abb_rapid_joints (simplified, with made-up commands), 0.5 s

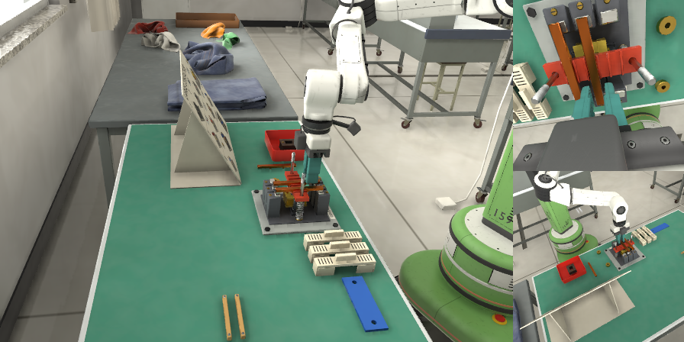R joints 59 81 -115 109 72 -70 77, 803 -100 101, 0 0 -100, -37 -93 0, 19. Torso joints 524. Base. Camera 1410 636 639, -46 -74 -49, -86 50 4
MoveAbsJ [58.9,80.9,-115.3,109.2,72.1,-69.7,77.1], v10, fine, tool0;
g_MoveTo 19.0;
Set_torso [524.1];
Set_base [0.0,0.0,0.0];

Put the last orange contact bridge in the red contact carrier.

MoveAbsJ [67.7,84.1,-115.9,111.8,73.9,-68.6,70.1], v150, fine, tool0;
Set_base [-0.1,0.1,0.0];
